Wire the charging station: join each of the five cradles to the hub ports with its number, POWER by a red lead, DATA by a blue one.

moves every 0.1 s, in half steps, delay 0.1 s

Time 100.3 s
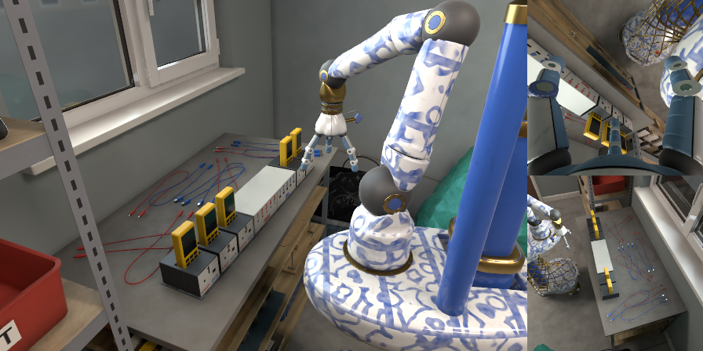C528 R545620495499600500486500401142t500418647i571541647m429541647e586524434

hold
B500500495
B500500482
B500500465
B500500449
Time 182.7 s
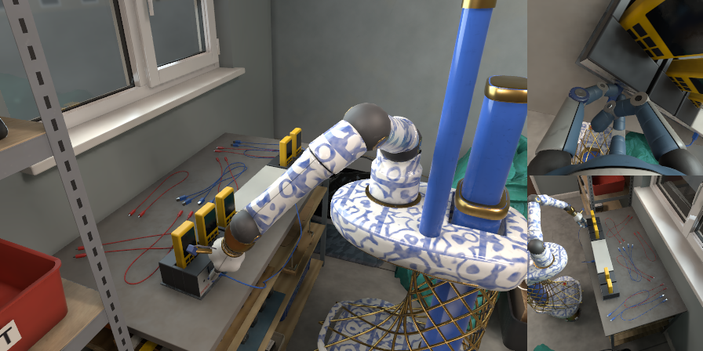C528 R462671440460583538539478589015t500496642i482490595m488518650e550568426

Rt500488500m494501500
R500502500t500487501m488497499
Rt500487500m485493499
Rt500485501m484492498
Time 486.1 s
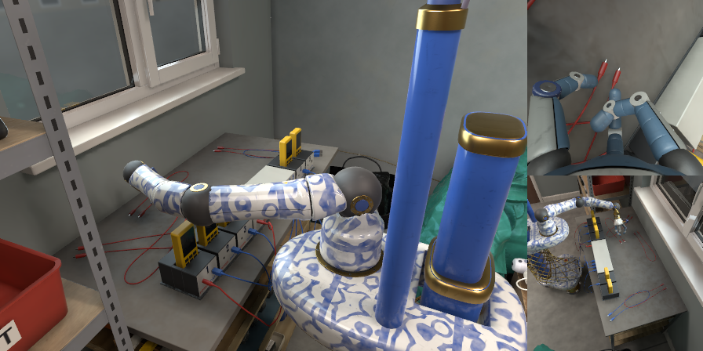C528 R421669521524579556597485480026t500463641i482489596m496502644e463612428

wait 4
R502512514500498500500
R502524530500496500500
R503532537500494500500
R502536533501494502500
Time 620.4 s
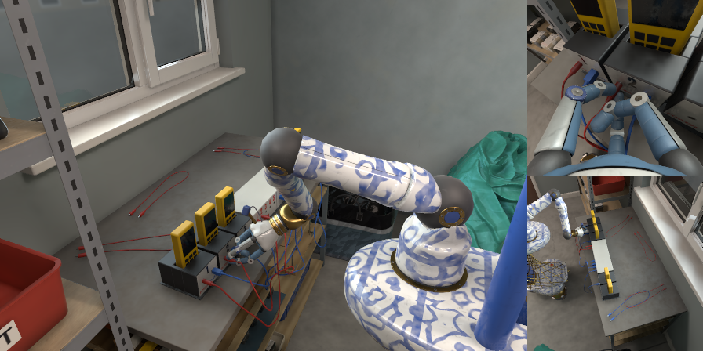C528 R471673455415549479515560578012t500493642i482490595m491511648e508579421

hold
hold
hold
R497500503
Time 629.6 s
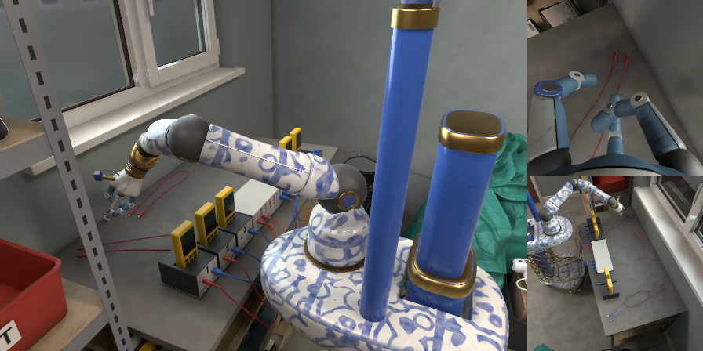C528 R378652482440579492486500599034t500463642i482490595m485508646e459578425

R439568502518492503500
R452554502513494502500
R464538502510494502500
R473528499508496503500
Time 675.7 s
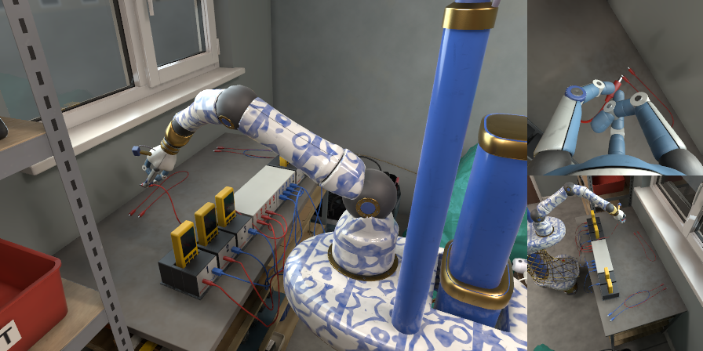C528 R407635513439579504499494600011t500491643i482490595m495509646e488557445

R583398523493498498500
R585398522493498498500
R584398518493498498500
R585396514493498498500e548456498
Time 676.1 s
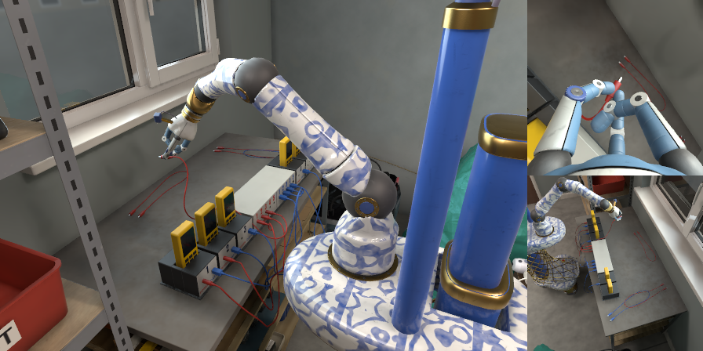C528 R426613517440580500499499600011t500491643i482490595m495509646e500544446

R586398511493498498500e546462495
R586400505495498497500
R588398501495498497500
R590400494493498498500
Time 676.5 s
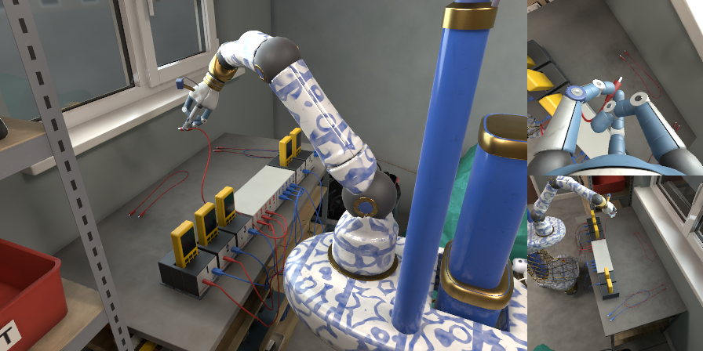C528 R444591518440580497498503600011t500491643i482490595m495509646e512535444

R590404486493498498500
R593408473493498495500
R592412460493498495500
R589420444493498495500
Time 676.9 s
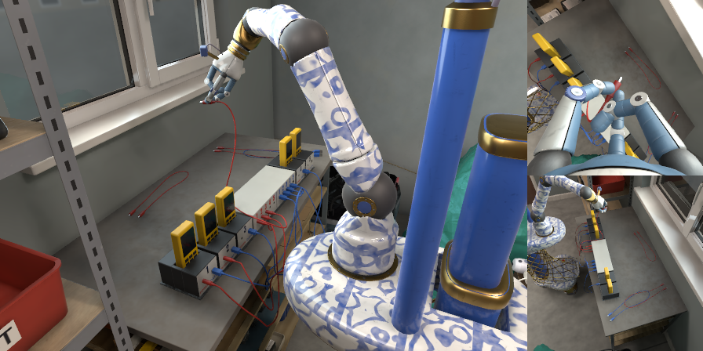C528 R464571513441581492497507600011t500491643i482490595m495509646e525527440

R588430430492496497500
R584440417492496497500
R579448405493496495500
R569462393492494494500
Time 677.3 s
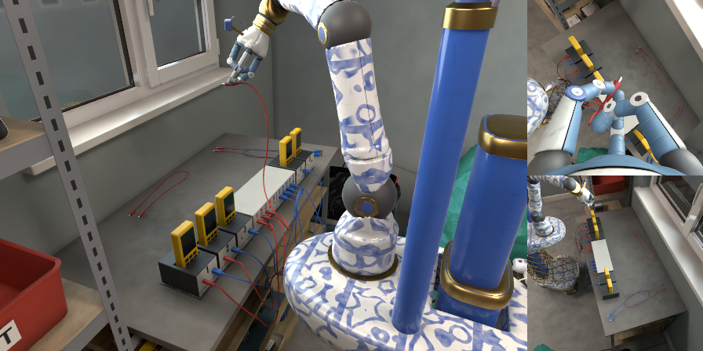C528 R482557497442581487495512599011t500491643i482490595m495509646e549520428

R557478385489494494500
R542496377488494492500
R530510372486494493500
R518520371485492492500
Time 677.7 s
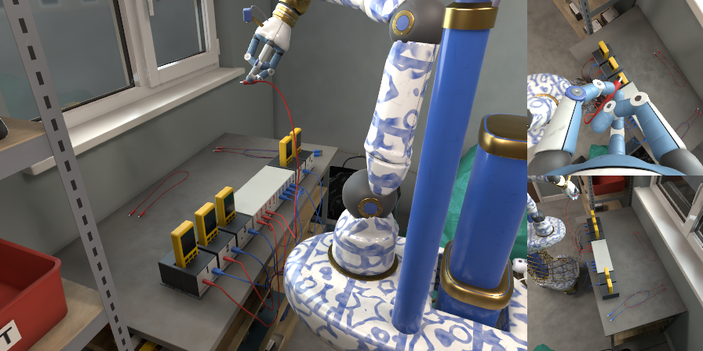C528 R493554471446582479492519598011t500491643i482490595m495509646e576523420

R514528372482490492500
R511534375478488490500
R512540376475488487500e540518492
R516548381471486485500
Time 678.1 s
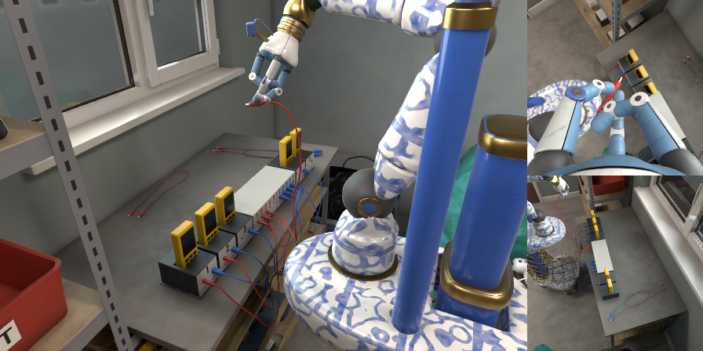C528 R496561444453581465487533594011t500491643i482490595m495509646e588527416

R520560391466484485500
R522582415460484484500
R521606445457486484500
R512620490461490486500
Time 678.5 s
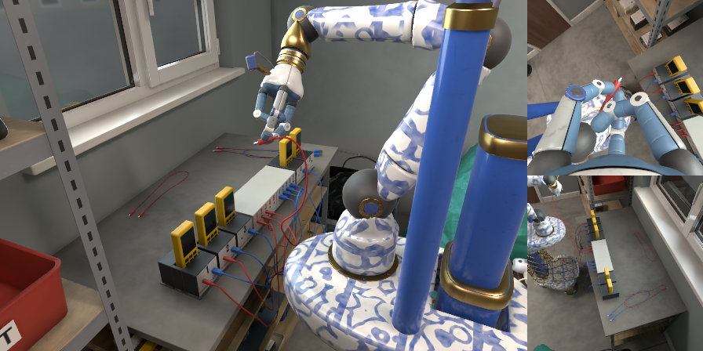C528 R501576422467573440482557580011t500491643i482490595m495509646e589528417

R502624524470494489500
R497624545478496495500
R494622555484500500500
R494620561492502507500
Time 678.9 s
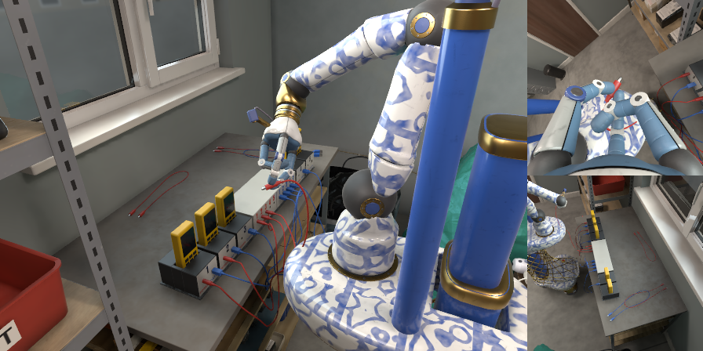C528 R502603427473559424482575564011t500491643i482490595m495509646e557520426

R494618563499506514500
R495618565503510519500
R495618565506516519500
R494616566509524516500e394592607
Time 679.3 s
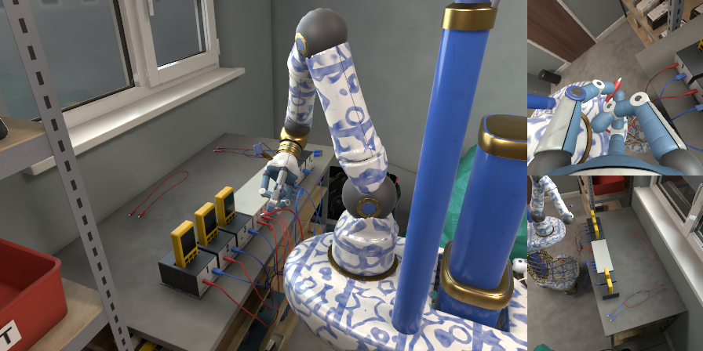C528 R500628440462553424478574563011t500491643i482490595m495509646e515532442

R493612569508534512500e427594608
R489608573508544506500e458590602
R487604577511552504500e480584591
R484594574511556501500e493572575
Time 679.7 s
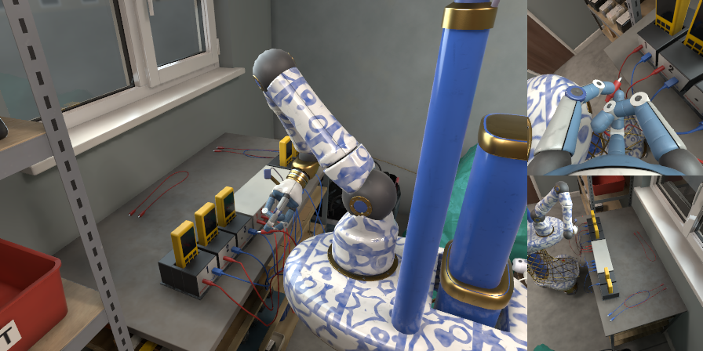C528 R497653456440553440491570571011t500491643i482490595m495509646e504553465

R483582570511556498500e500562558
R486564557511548498500e500546540
R487544540509536498500
R481526527506520500500
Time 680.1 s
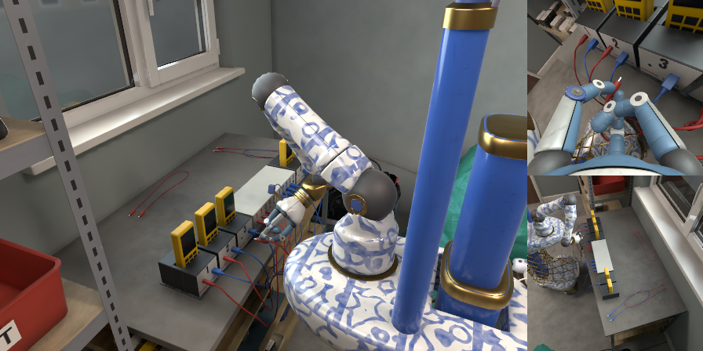C528 R494669470423557470518564574011t500491643i482490595m495509646e504565475

R475512517503508500500
R476504512
R482500507
R491498505
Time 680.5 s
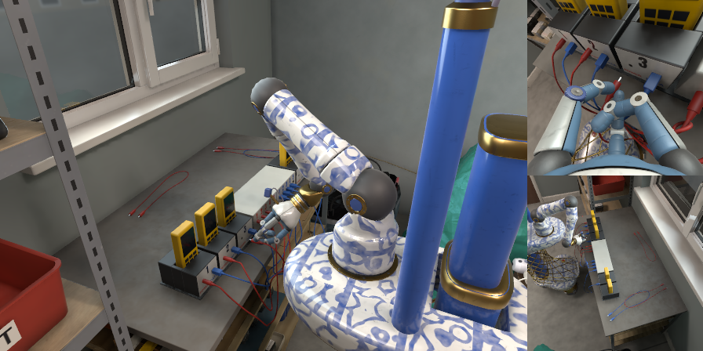C528 R490672474422557475523563574011t500491643i482490595m495509646e502565474

hold
hold
hold
hold
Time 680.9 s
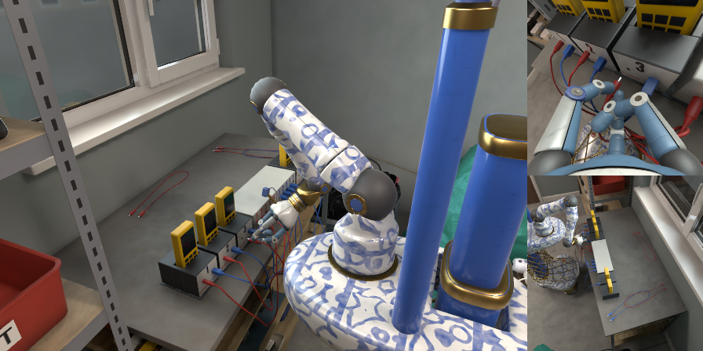C528 R489672474422557475523563574011t500491643i482490595m495509646e502565474

hold
hold
R495504504501502502500
R491508508
R490506506
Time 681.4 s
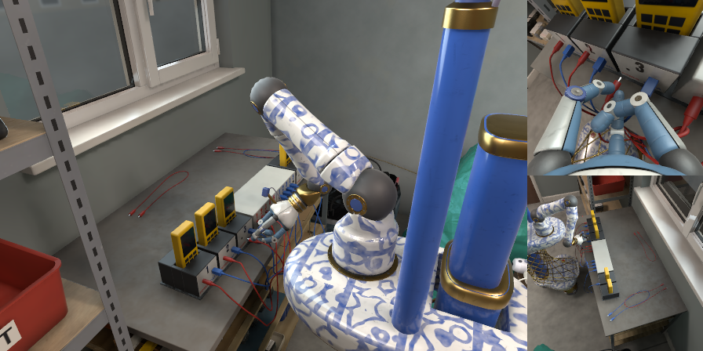C528 R489672475421557476523563574011t500491643i482490595m495509646e502566475

R490502503501500502500
R493500504
R495500504
R497500503
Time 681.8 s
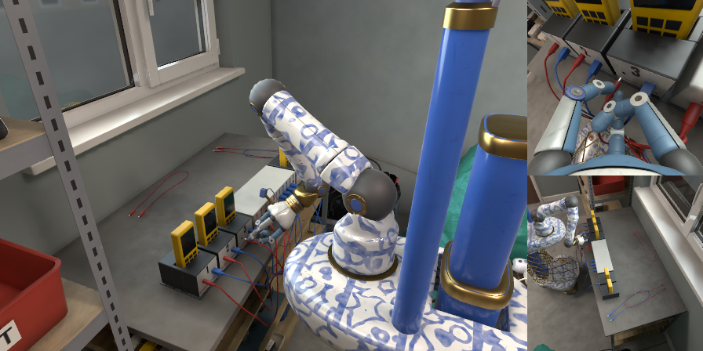C528 R487673476421556477523563575011t500491643i482490595m495509646e502566475

hold
hold
R500498500
hold
R498500501
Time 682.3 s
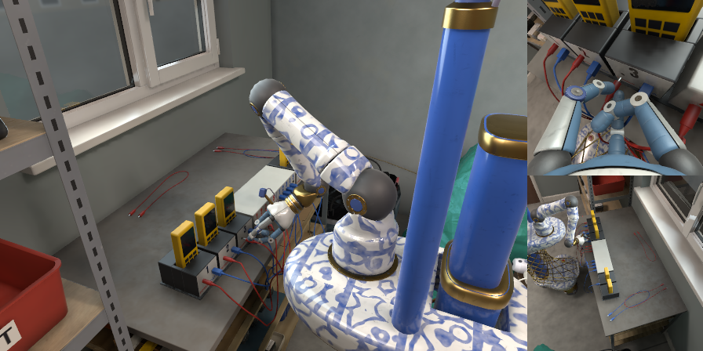C528 R486673476421556477523563575011t500491643i482490595m495509646e502566474

R496500501
R494500502497500500500
R493498504
R495500504500500500500
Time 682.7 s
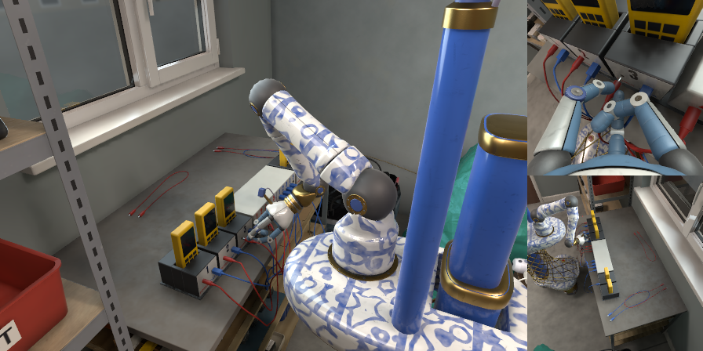C528 R485673477421556476523563574011t500491643i482490595m495509646e502566474

R497500503
hold
hold
hold
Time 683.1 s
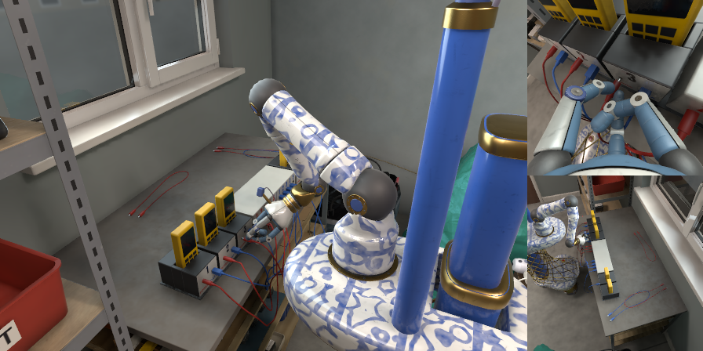C528 R485673477421556476523563574011t500490643i482490595m495509646e502566474

R497500500
R496500501
R495500504
R495500504
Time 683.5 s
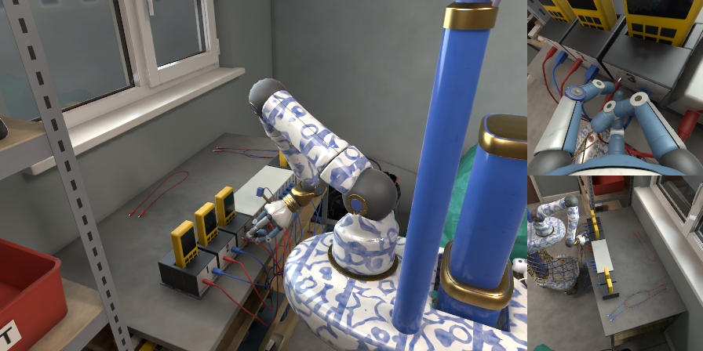C528 R485673477421556476523563574011t500490643i482490595m495509646e501566474

R495500504
R493500504
hold
hold
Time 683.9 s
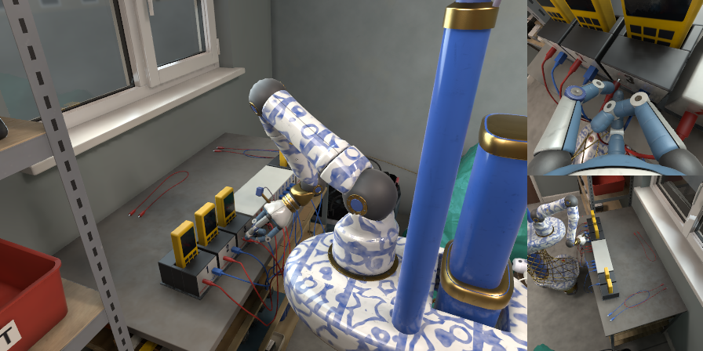C528 R484673478421556476523563574011t500490643i482490595m494509646e501566474

hold
R494500502501500502500
R493502504501498502500
R493502504
R493500504
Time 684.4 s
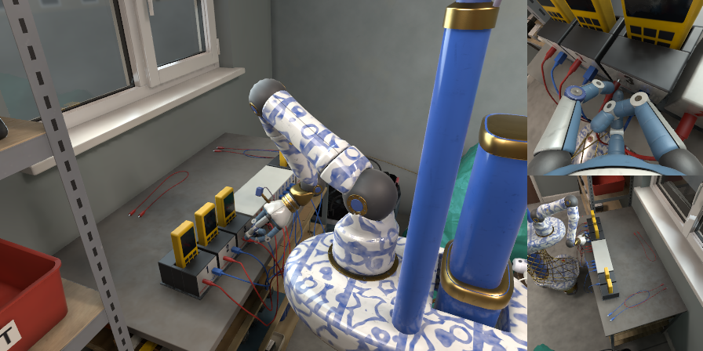C528 R484673478421556476522563575011t500490643i482490595m494508646e501566474

R493500504
hold
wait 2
R494502502501500502500
R493502504
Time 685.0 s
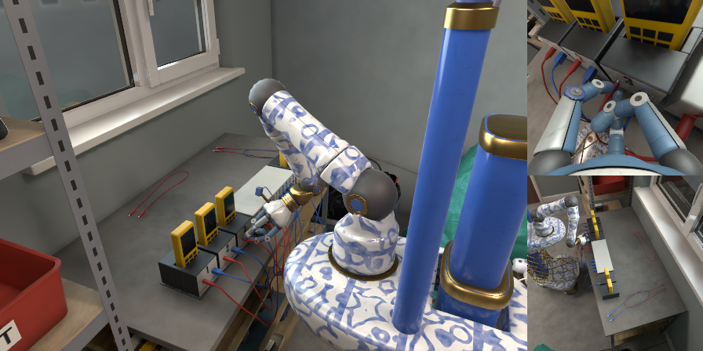C528 R484673478421556476521563575012t500490644i482490595m494508646e501566474

R493502504500498503500
R490502503
R490502503501498502500
hold
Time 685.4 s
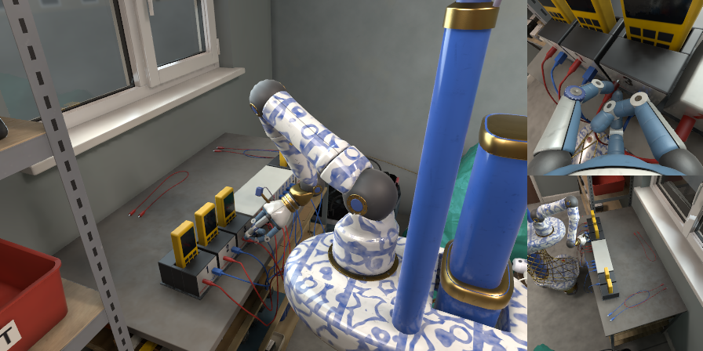C528 R484673478421555475520563575012t500489644i482490595m493507646e501567475

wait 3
R496500501
R502500499500502500500
hold
hold
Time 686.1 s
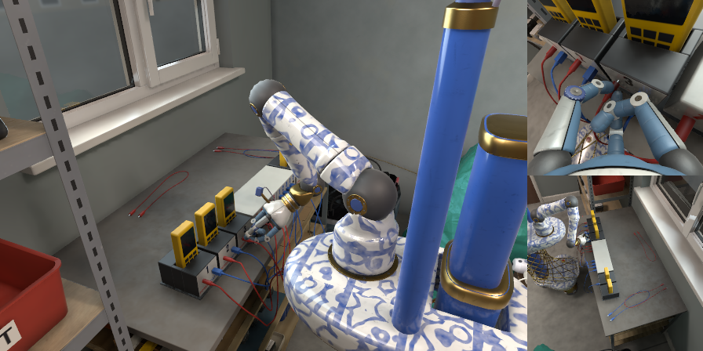C528 R484673478420555475520563575012t500489644i482490595m493507646e502566475

hold
R498500501
R497500503
R497502505
R495502507
R494500505501500502500
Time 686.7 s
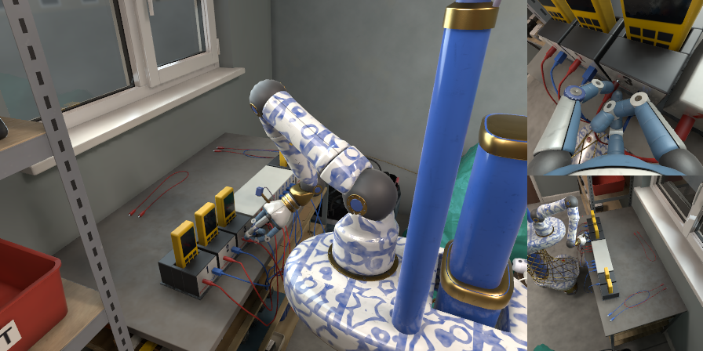C528 R484673478421555475520563575012t500489644i482490595m493507646e502567475

R492500507
hold
hold
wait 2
R493502504
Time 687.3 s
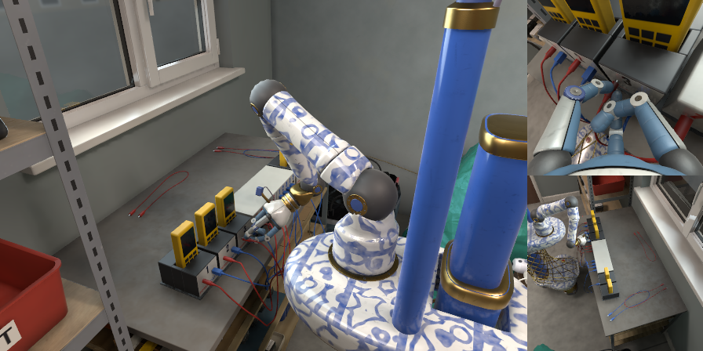C528 R484673479420555475520563575012t500489644i482490595m493507646e502567475

R490502503500502500500
hold
R491502505
R491502505
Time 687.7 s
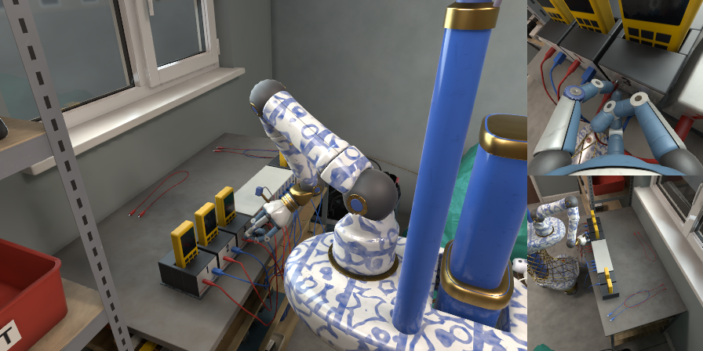C528 R483673479420555475520563575012t500488644i482490595m493506646e502567475

hold
hold
hold
hold
